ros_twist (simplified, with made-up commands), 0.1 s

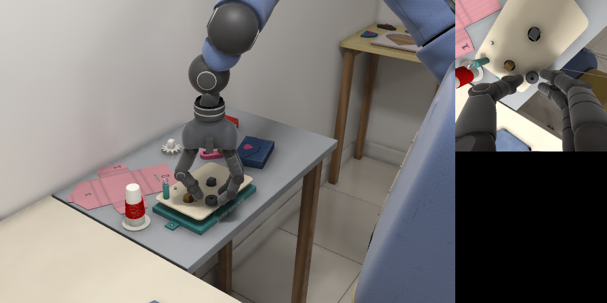R 501 137 72, 0 0 -100, -81 -59 0, 29, tips 0 -26 176, 15 25 178, -15 25 178. Camera -22 822 653, 50 -71 -49, -82 -58 1

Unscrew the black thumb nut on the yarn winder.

twist: {linear: {x: 0.003, y: -0.005, z: -0.006}, angular: {x: -0.01, y: 0.00, z: -1.85}}
gripper: {position: 0.029}
thumb: {thumb_x: 0.000, thumb_y: 0.000, thumb_z: 0.000}
index: {index_x: 0.000, index_y: 0.000, index_z: 0.000}
middle: {middle_x: 0.000, middle_y: 0.000, middle_z: 0.000}
